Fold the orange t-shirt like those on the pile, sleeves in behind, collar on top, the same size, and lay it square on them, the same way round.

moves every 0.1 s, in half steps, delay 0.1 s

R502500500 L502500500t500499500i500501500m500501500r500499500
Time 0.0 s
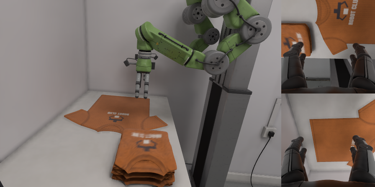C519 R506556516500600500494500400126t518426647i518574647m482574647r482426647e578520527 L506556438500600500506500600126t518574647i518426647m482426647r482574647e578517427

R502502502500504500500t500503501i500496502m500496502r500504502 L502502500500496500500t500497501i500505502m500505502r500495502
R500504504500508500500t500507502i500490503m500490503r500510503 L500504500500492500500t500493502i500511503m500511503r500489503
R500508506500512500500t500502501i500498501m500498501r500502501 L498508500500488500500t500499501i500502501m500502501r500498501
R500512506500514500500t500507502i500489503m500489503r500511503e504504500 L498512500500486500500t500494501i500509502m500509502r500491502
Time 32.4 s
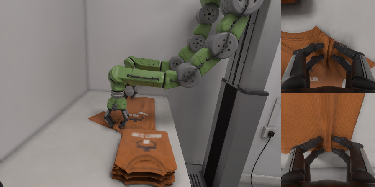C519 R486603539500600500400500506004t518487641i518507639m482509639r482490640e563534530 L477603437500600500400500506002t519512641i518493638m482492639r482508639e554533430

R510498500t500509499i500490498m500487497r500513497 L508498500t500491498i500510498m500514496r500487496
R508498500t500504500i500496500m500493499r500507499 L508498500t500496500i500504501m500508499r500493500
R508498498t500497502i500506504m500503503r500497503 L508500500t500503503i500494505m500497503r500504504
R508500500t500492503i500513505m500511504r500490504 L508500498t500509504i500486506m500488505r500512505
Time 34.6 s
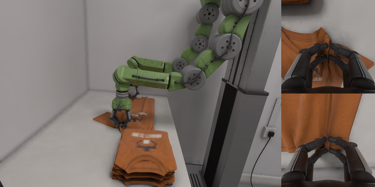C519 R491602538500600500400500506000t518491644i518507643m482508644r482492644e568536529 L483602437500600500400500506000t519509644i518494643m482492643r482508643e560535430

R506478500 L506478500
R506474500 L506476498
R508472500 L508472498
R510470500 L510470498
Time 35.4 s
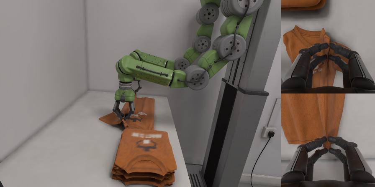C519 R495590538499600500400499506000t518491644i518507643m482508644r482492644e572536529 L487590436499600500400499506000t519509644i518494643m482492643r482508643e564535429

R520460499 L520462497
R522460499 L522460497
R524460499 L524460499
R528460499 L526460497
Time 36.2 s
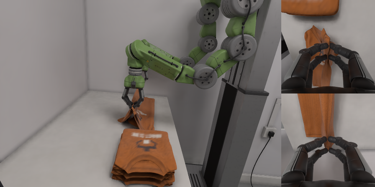C519 R506572538499600500400499506000t518491644i518507643m482508644r482492644e580533528 L498573435499600500400499506000t519509644i518494643m482492643r482508643e572532429

R540464497 L540464499
R540470499 L538468499
R538472499 L538474497
R538474499 L538474497
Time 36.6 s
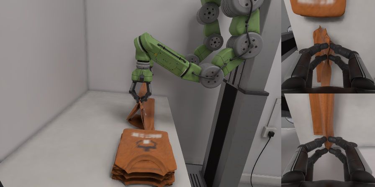C519 R514566538499600500400499506000t518491644i518507643m482508644r482492644e585530527 L505566435499600500400499506000t519509644i518494643m482492643r482508643e576532428

R538476497 L538476497
R536478497 L538478499
R536480499 L536482497
R534482499 L534484497
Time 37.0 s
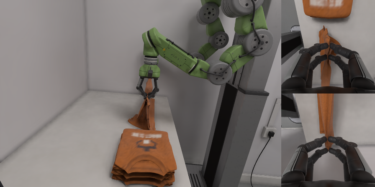C519 R521561537499600500400499506000t518491644i518507643m482508644r482492644e592527526 L513561434499600500400499506000t519509644i518494643m482492643r482508643e584527428

R532486499 L532484497
R530488497 L530486499
R528488497 L528490499
R526490499 L526490499
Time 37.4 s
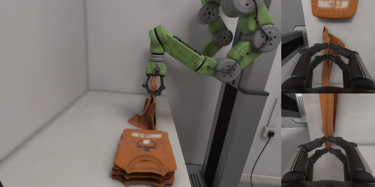C519 R529558537499600500400499506000t518491644i518507643m482508644r482492644e600524525 L520558434500600500400500506000t519509644i518494643m482492643r482508643e592524427

R522492499 L522492497
R518494499 L518494497
R512498500 L510496500
hold
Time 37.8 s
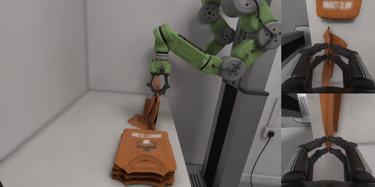C519 R532556537499600500400499506000t518491644i518507643m482508644r482492644e603522525 L524556434500600500400500506000t519509644i518494643m482492643r482508643e595522427

L502500500
hold
hold
hold
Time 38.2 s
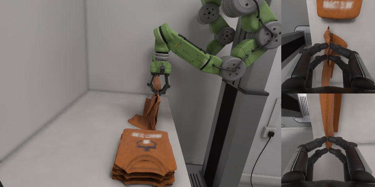C519 R532557537500600500400500506000t518491644i518507643m482508644r482492644e603522525 L524557434500600500400500506000t519509644i518494643m482492643r482508643e595522427

R502498500
hold
hold
hold
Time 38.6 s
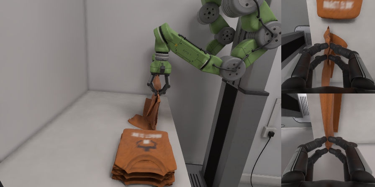C519 R532556537500600500400500506000t518491644i518507643m482508644r482492644e603522525 L524556434500600500400500506000t519509644i518494643m482492643r482508643e595522427

hold
hold
hold
hold
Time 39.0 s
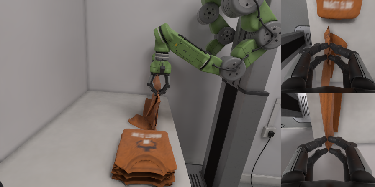C519 R532556537500600500400500506000t518491644i518507643m482508644r482492644e603522525 L524556434500600500400500506000t519509644i518494643m482492643r482508643e595522427

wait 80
R502502500 L508504500
R502506500 L512508500
R502510500e504500500 L514510499e516502497
R502510500e506498500 L514510497e518498497
R502510500e504500500 L514512497e516502497
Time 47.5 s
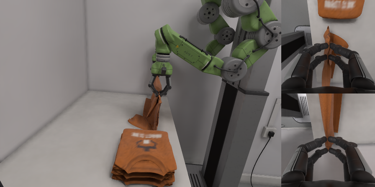C519 R532558537500600500400500506000t518491644i518507643m482508644r482492644e604522524 L526558434500600500400500506000t519509644i518494643m482492643r482508643e598523426

R502510500e504502500 L514512499e514504497
R502510500e504502500 L510510500e512500498
R502510500e504502500 L508510500e510500500
R502508500e502500500 L504508500
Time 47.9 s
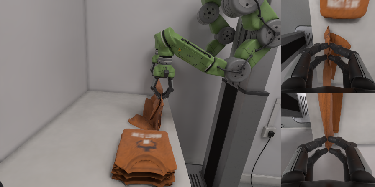C519 R533561537500600500400500506000t518491644i518507643m482508644r482492644e605523524 L528561433500600500400500506000t519509644i518494643m482492643r482508643e601523426

R500506500 L500506500
R494504500 L490504500
R490504500e492498502 L480504501
R484504501e486496503 L472502501
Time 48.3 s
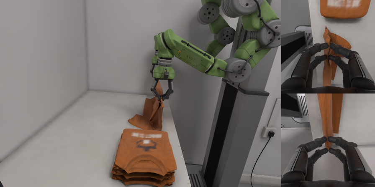C519 R532562537500600500400500506000t518491644i518507643m482508644r482492644e604523524 L527562434500600500400500506000t519509644i518494643m482492643r482508643e599524426

R478502501 L466502501
R476502501 L462502501
R476504501 L460502503
R474506501500500498500 L460504503500500500500
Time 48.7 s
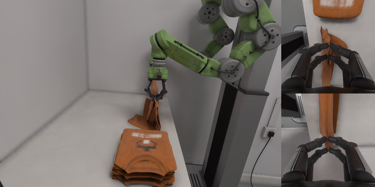C519 R527563537500600500400500506000t518491644i518507643m482508644r482492644e599523525 L519563434500600500400500506000t519509644i518494643m482492643r482508643e591524427

R470506501500500496500 L462504501500500498500
R466506503500500496500 L462506501500500496500
R464508503500500496500 L460508501500500496500
R464510503500500496500 L462510501500500496500
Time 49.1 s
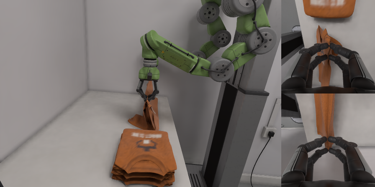C519 R520565537503600500400503506000t518491644i518507643m482508644r482492644e590523527 L510565435503600500400503506000t519509644i518494643m482492643r482508643e580524428

R466512501500500496500 L464512503500500496500
R468516501500500496500 L466516503500500494500
R468518503498500494500 L468520501500500494500
R468522503498500494500 L468522501500500496500
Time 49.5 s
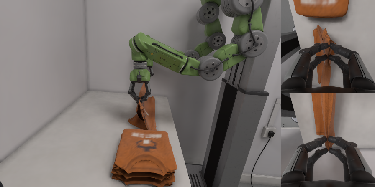C519 R512568538508600500400508506000t518490644i518507643m482508644r482492644e580523528 L502568435508600500401508506000t519509644i518494643m482492643r482507643e571523429

R470526501500500496500 L470524501500500496500
R470528501500500496500 L470526501500500494500
R472528501500500494500 L472528501500500494500
R474528501500500494500m500465476 L474528503500500496500
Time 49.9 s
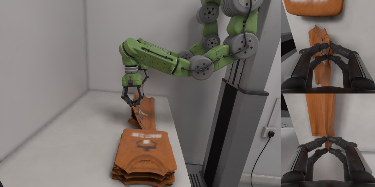C519 R505574538513599499401513506000t518490644i518507643m482508643r482492644e572524529 L495574435513599499401513506000t519509644i518494643m482492643r482507643e562524429

R476528501500500494500 L476528503500500496500
R478526503500500494500 L478528501500500494500m500535476
R478528501500500494500 L480528501500500494500
R480528501500500494500 L480528501500500494500
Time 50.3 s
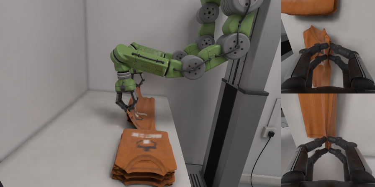C519 R499581538518598499402519506000t518490644i518507643m482508643r482492644e563524530 L490581436518598499402518506000t519509644i518494643m482492643r482507643e554524430

R480528501500498494500e480502503 L480528501500500494500e464476503
R482528501500500496500e468496503 L482528501500500494500
R484526501500500494500e468490503 L484526501500500496500
R488524502500500494500e470490503 L488526500500500496500
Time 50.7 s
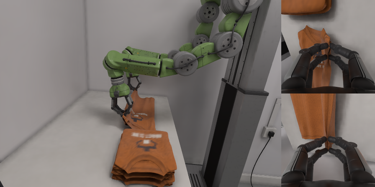C519 R495588539524597499403524506000t518490644i518506643m482508643r482492644e556523530 L485588436524597499403524506000t519509644i518494643m482492643r482507643e546521431

R490522500500500496500r500536475 L490522500500500496500
R492520500 L492520500500500496500
R494518500500500498500 L494518500
R496518500 L496518500
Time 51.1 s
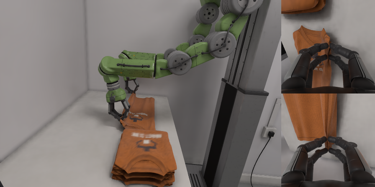C519 R492593539527596499404527506000t518490644i518506643m482508643r482492644e551522531 L483593436528596499404528506000t519509644i518494643m482492643r482507643e541520431

R496516500 L498516500500500500500
R498516500500500500500 L496514500
R496514500500500498500 L498514500500500498500
R498512500 L498512500
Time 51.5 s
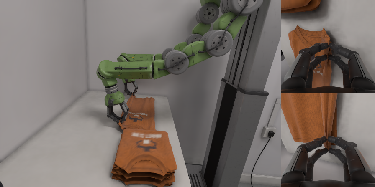C519 R491597539528596499404528506000t518490644i518506643m482508643r482492644e549522531 L481597436528596499404528506000t519509644i518494643m482492643r482507643e539519431

R498510500 L498510500
R500508500 L500508500500500500500
R500506500500500500500 L502506498
R504504500
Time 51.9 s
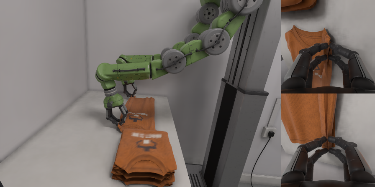C519 R490599539529596498404529506000t518490644i518506643m482508643r482492644e547522531 L480599436529596498405529506000t519509644i518494643m482492643r482507643e537519431

L502500500
hold
hold
hold
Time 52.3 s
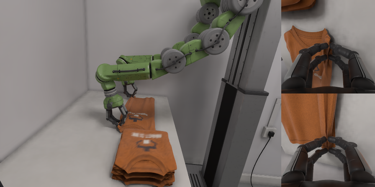C519 R490600539529596498404529506000t518490644i518506643m482508643r482492644e547522531 L481600436529596498405529506000t519509644i518494643m482492643r482507643e537519431

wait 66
R500498500500500498500 L502496500500500498500
R496500500 L500498500
R494500500500500498500 L496498500500500498500
R492500500500500496500 L496500500500500496500
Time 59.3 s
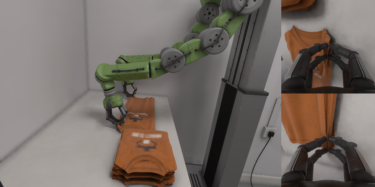C519 R490600539530595498405530506000t518490644i518506643m482508643r482492644e545521532 L480600436530595498405530506000t519509644i518494643m482492643r482507643e535518431

R490500500500500496500 L494500500500500496500
R490500500500500496500 L496500498500500496500
R490500500 L494498498500500496500
R492498500500500498500 L496498500
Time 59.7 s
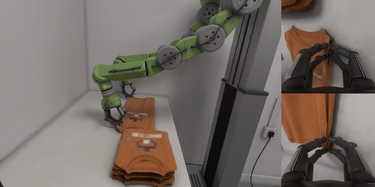C519 R487600539533594498406533506000t518490644i518506643m482508643r482492644e539517532 L478600436533594498406533506000t519509644i518494643m482492643r482507643e530514432

R496500500 L498498500500500498500
R496498500500500498500 L500498500
hold
hold
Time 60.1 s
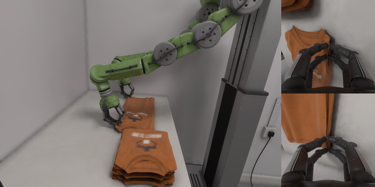C519 R485601539535594498406535506000t518490644i518506643m482508643r482492644e536514532 L477600437535594498406535506000t519509644i518494643m482492643r482507643e527511432

hold
hold
hold
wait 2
R506498500
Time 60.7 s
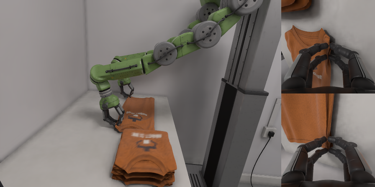C519 R485601539535594498406535506000t518490644i518506643m482508643r482492644e536514532 L477600437535594498406535506000t519509644i518494643m482492643r482507643e527511432

hold
hold
hold
R500496500500500502500t500524486i500469480m500468479r500533478 L502496500500500502500t500478487i500530480m500532479r500468479
R498494500500500504500t500512494i500484492m500483491r500518491 L500496500500500504500t500489495i500515492m500517491r500483491
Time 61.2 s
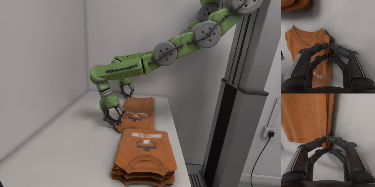C519 R485601539535594498406535506000t518490644i518506643m482508643r482492644e536515532 L477600437535594498406535506000t519509644i518494643m482492643r482507643e527512432

R494494500500500508500t500495501i500507502m500505501r500495501 L496494500500500508500t500506501i500493501m500495501r500506501
R492494500500500510500t500493502i500511503m500509503r500491502 L492494500500500510500t500509503i500489504m500490503r500510503
R492494500500500510500t500486502i500518503m500516503r500484502 L492494500500500510500t500516503i500481504m500483503r500518503
R490492500500500510500t500493502i500510503m500510503r500491502 L492494500500500510500t500507502i500489503m500490503r500510503
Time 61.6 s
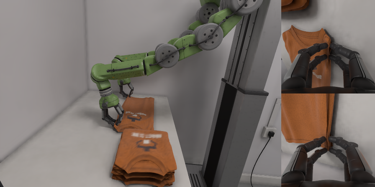C519 R483600539529596498405529506013t518485646i518513645m482513645r482486645e539517532 L475600437529596498405529506013t519516645i518487645m482486645r482513645e531515432

R490492500500500512500t500493501i500509501m500509501r500492501 L490492498500500512500t500507501i500491501m500491501r500509501
R494492500500500512500t500492500i500509500m500509500r500491500 L492492500500500512500t500509500i500491500m500490500r500509500
R496488500500500512500t500489500i500511500m500511500r500489500 L496486500500500512500t500511500i500489500m500489500r500511500
R498480500500500512500r500491500 L500480500500500512500
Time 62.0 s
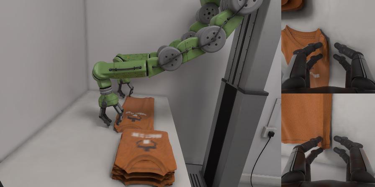C519 R481598539521598498402521506037t518473647i518526647m482526647r482474647e544520532 L472598437521598499402521506038t519528647i518473647m482473647r482527647e535518431

R502470500503500514500i500505500 L502470500501500514500
R504460500503500516500 L504460500501500516500
R510450498501500516500 L510450500503500516500
R512444500501500516500 L514446499503500514500
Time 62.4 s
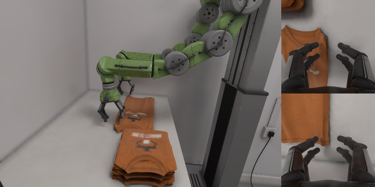C519 R480591539510600500401510506050t518467647i518533647m482532647r482467647e553524531 L472591437510600499401510506050t519533647i518467647m482467647r482533647e545523431

R516446499501500514500 L514446497501500514500
R516452499500500512500 L514452497500500512500
R510472500 L510470500
hold
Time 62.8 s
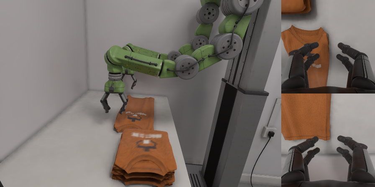C519 R483581539499600500400499506050t518467647i518533647m482533647r482467647e560526530 L475580437499600500400499506050t519533647i518467647m482467647r482533647e552524430

hold
hold
R502498498
hold
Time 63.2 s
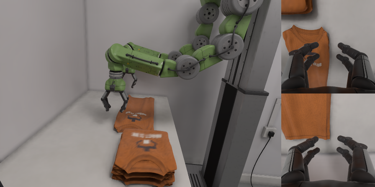C519 R483581539500600500400500506050t518467647i518533647m482533647r482467647e559526530 L474580437500600500400500506050t519533647i518467647m482467647r482533647e551524430

R504496498500496500500
R504498496500492500500 L502498500500502502500
R504498494500490500500 L498500500500504500500
R506498494500488500500 L498500500500504500500
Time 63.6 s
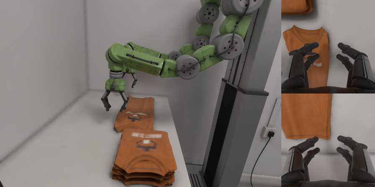C519 R483580539500600500400500502050t518467647i518533647m482533647r482467647e560526530 L475580437500600500400500507050t519533647i518467647m482467647r482533647e551524430

R506496492500486500500 L498500500500504500500
R506496490500484500500 L500500500500506500500
R508496490500480500500t500499500i500501500m500501500r500499500 L498498500500506500500
R508496488500480500500 L498498498500506500500
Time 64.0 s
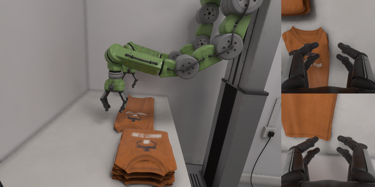C519 R484580537500600500400500491050t518467647i518533647m482533647r482467647e561526529 L474580437500600500401500511050t519533647i518467647m482467647r482533647e550524430

R507496486500478500500m500502500 L498500498500506500500t500501500i500499500m500499500r500501500
R507496486500476500500i500501500r500499500 L498500500500506502500
R507496484500476500500t500499500r500499500 L496498500500508502500
R507496482500476500500 L496498500500508500500
